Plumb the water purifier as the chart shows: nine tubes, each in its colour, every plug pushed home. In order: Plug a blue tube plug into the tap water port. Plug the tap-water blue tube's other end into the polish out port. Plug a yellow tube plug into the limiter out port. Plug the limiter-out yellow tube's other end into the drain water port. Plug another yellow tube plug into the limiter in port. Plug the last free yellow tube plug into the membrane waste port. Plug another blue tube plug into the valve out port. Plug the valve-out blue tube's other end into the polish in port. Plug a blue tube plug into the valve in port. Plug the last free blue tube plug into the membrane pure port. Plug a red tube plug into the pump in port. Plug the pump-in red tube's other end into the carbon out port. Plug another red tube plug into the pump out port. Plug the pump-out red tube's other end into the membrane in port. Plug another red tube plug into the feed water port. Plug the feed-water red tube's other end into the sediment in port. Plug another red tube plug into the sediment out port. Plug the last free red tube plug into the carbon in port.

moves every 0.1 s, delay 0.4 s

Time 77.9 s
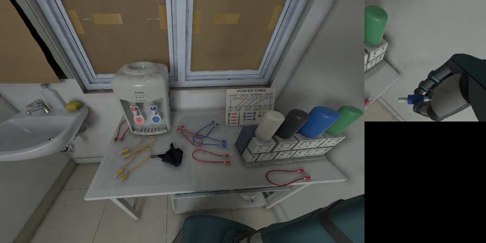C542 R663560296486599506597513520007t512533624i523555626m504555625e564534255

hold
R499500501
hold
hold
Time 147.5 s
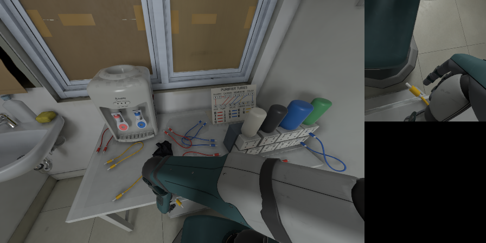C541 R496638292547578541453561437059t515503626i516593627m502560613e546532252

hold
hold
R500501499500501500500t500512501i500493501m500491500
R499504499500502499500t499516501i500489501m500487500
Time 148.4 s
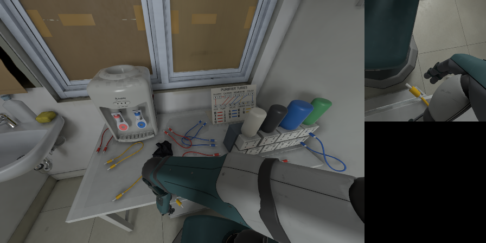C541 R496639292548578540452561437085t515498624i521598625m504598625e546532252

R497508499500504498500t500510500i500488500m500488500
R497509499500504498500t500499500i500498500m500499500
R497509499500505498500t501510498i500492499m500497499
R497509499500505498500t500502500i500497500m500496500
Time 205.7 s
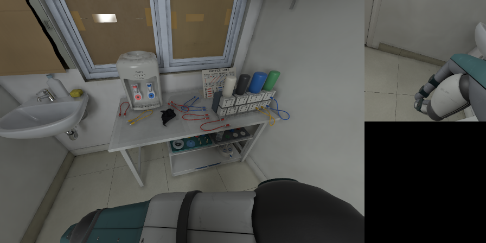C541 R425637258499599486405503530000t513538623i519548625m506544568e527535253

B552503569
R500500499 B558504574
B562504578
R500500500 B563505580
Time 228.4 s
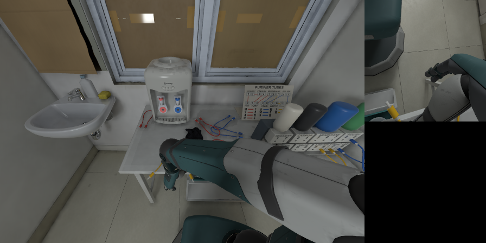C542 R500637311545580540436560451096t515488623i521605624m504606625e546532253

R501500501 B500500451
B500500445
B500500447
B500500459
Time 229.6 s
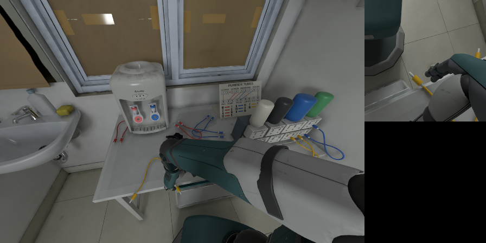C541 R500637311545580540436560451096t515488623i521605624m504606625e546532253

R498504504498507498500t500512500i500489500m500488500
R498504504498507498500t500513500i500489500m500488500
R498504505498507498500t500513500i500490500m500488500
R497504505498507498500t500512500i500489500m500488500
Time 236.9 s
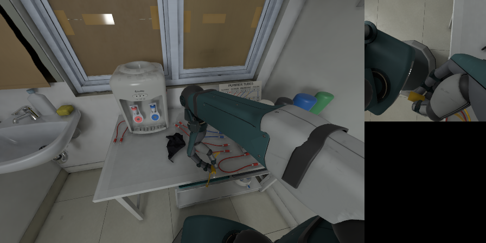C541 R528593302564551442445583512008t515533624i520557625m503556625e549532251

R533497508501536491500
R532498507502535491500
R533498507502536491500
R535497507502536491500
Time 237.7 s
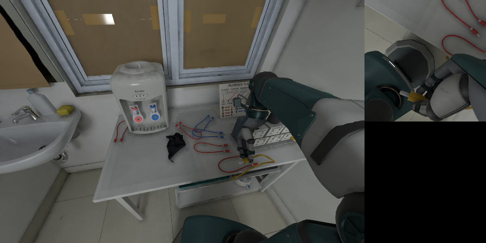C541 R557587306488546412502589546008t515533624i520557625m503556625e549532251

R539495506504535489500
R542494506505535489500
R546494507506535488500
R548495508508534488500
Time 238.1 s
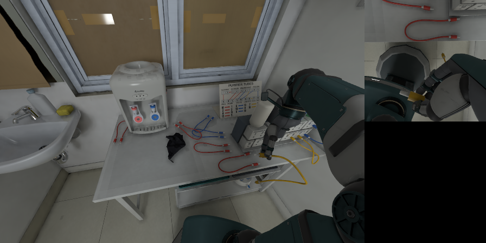C541 R573586309451553431537585538008t515533624i520557625m503556625e550532252

R552497508510531487500
R555499509512527486500
R556502509513522485500
R556504509514518484500
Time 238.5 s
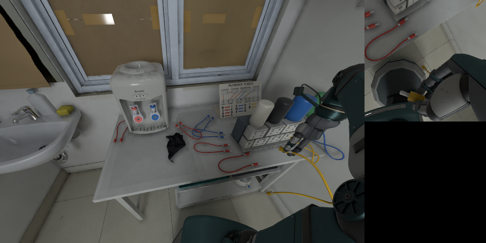C541 R592583312433566467565574517008t515533624i520557625m503556625e551532253

R557507509514514484500
R558510509513511484500
R557515512512508484500
R556519514511506485500
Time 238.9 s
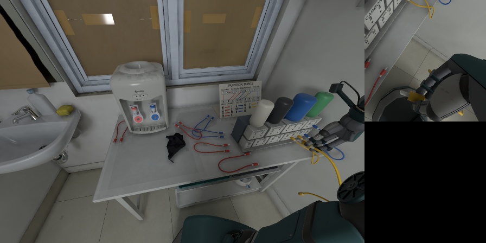C541 R616584316443582503582557500008t515533624i520557625m503556625e554532254

R554524517510505486500
R552528519508504488500
R548533521507502490500
R544537523506501490500
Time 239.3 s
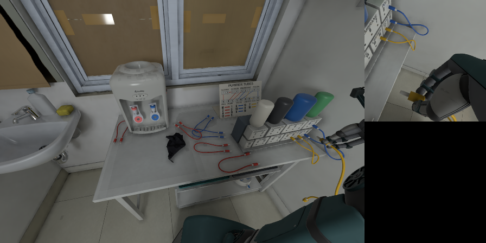C541 R640589323464590525592538496008t515533624i520557626m503556625e558533256

R538540524505500492500
R531543525504499493500
R522548525504499495500
R513550524503498497500
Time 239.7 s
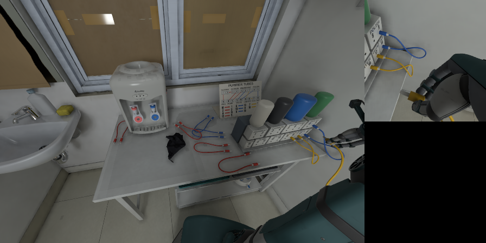C541 R662601332479591536597524496008t515533624i520557626m503556625e569535263

R506551525501497498500
R502550526501496499500
R499546529501496499500
R498539531501496499500
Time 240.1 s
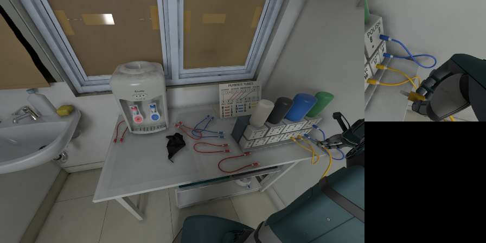C541 R673620343485590541599517499008t515533624i520557626m503556625e581541271

R499530530500496500500
R500522526500496500500
R500515520
R500510514500498500500t502515496
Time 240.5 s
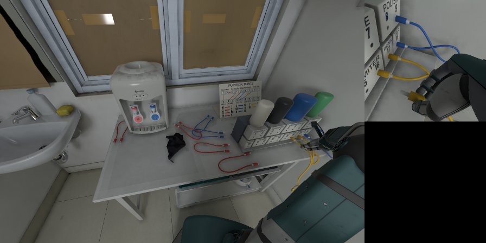C541 R674640355484590540599516505008t515533624i520557626m503556625e590549280

R500504507t501513496i500491497m501495498
R500501502501500499500t501512497i500492497
hold
R500500500500500500500
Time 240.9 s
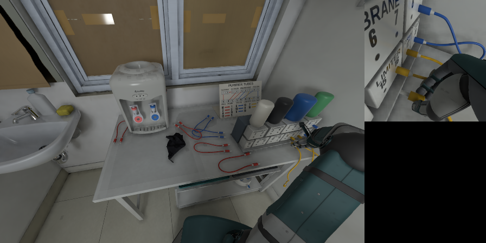C542 R674648365482590539598516509008t515533624i520557626m503556625e595556288

hold
hold
hold
hold
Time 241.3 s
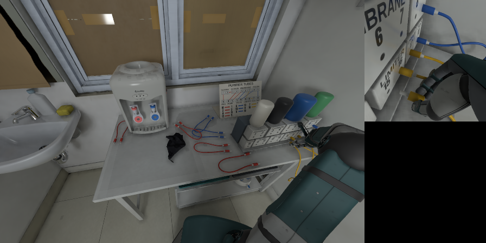C541 R674649366482590540598515510009t515533625i521557625m504556626e595557289

hold
hold
hold
hold
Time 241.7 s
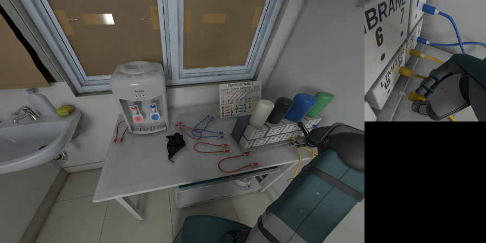C541 R674649366482590540598515510009t515533625i521557625m504556626e595557289

hold
hold
hold
hold
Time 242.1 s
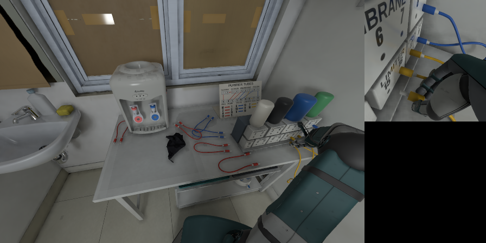C541 R674649366482590540598515510009t515533625i521557625m504556626e595557289

hold
hold
hold
hold
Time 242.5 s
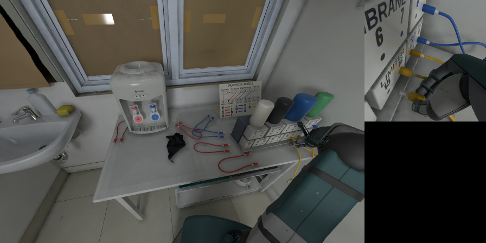C541 R674649366482590540598515510009t515533625i521557625m504556626e595557289

hold
hold
hold
hold
R498500503500499500500
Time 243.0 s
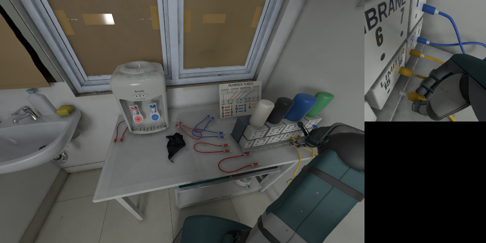C541 R674649366482590540598515510009t515533625i521557625m504556626e595557289

R496500506
R496499508500498500500
R496499507
R497500506500499500500
R499500505
R499500505500499500500
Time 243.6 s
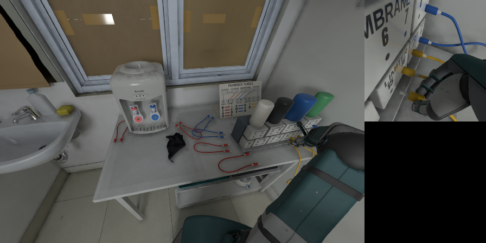C541 R673649368481590539598515511009t515533625i521557625m504556626e595557290

R499499505
Rt502513496i499491497m500494498
Rt502515495
R499500503t502516495i500489496m501493497
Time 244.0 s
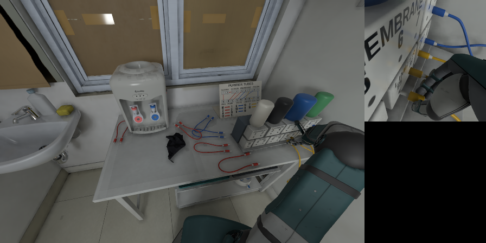C541 R672649370481590539598516513009t515533625i521557625m504556626e595558291

Rt503517495m501492497
hold
hold
hold
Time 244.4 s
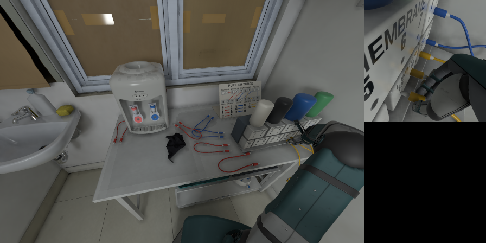C541 R671649371480590539598516513008t514533624i520557626m503556626e595558291

hold
hold
hold
hold
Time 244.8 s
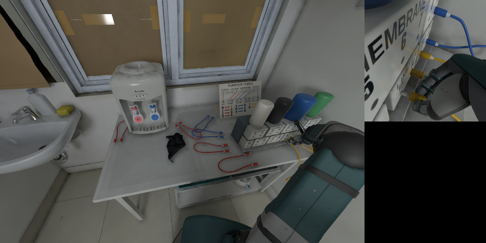C541 R671649371480590539598516513008t514534625i522557626m504556627e595559292

hold
hold
hold
hold
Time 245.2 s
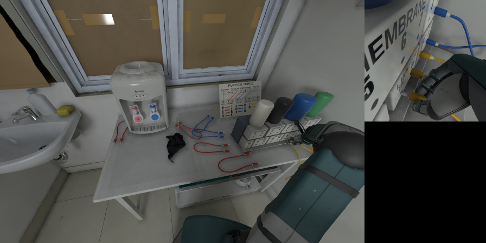C541 R671649371480590539598516513008t514534625i522557626m504556627e595559292

hold
hold
R500500500497501504500
R501500497495503508500
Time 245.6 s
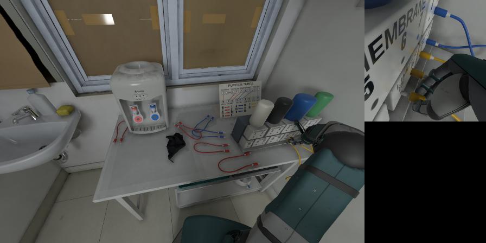C541 R671649371480590539598516513008t514534625i522557626m504556627e595559292

R501501499496503506500
R500500502t502515495
R500500504499499501500t501513496i498491497m501493497
R500500504
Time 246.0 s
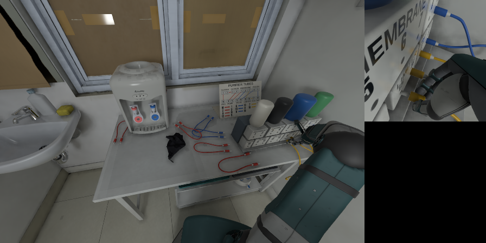C541 R672649371479590537598518512008t514534625i522557626m504556627e596559292

R500500503t502514496
Rt502513496
R499500501t502515496i500490497
R499500501t502517495i500489496m500492496
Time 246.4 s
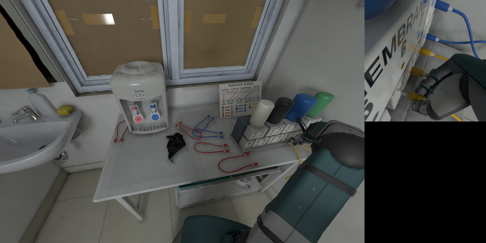C541 R672649371474590535597524510008t515533625i522557626m504556627e597561293

Rt502518494i499488496
Rm500491496
Rt502518494
hold
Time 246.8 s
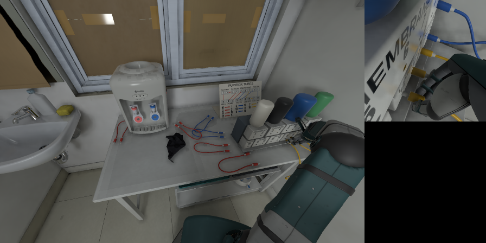C541 R672649372474590534596525510008t514533625i521557626m504556627e597562293

hold
hold
hold
hold
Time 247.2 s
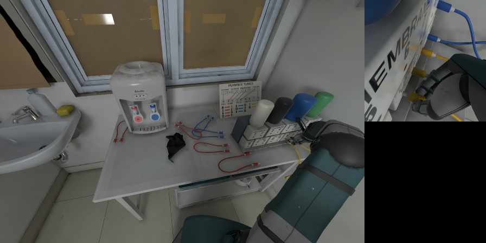C541 R671649372474590534596524510008t514533625i521557626m503555627e597561293

hold
hold
Rt502516495i500489496m501492496
R500500501501501499500t502514496i500491497m501493497
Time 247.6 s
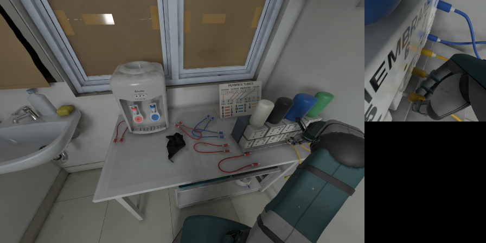C541 R671649372474590534596524510008t514533625i521557626m503555627e597561293

R500499501503502499500t502512497
R499499500503502499500t502511497i499492497m501494497
R499499500503502499500t502511497i499493497
Ri499493498
Rt501510497i499494498
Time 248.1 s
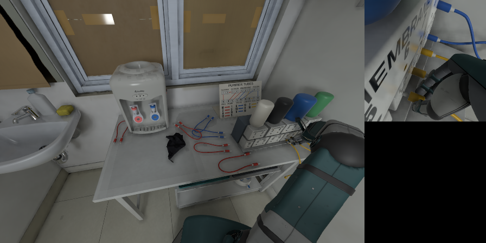C541 R671649372474590534596524510008t514533625i522557626m503556627e597561293

hold
hold
R499500502t502516495i499490496m500493497
R498500503t503524492i499485494m500490496
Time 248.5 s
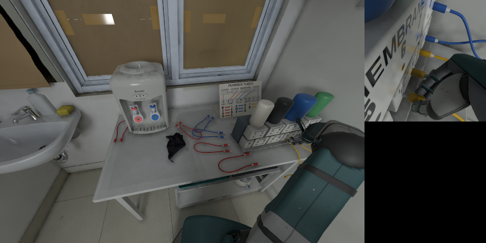C541 R671649372476589539597522508009t514533625i521557626m504555626e596560292

R497499505500499500500t504529488i499481492m501488494
R497499507t504529488
R497500508500499500500
R496499509i493483492
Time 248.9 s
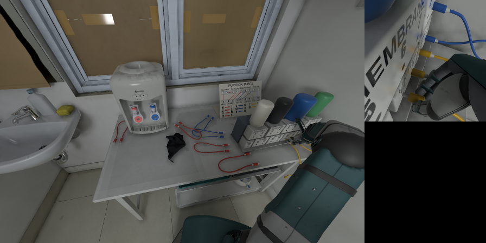C541 R671649372476589539597522508008t514533625i521556626m504555626e596560293

R496500509
R496501509500499499500
R496500509
R496500508500499500500
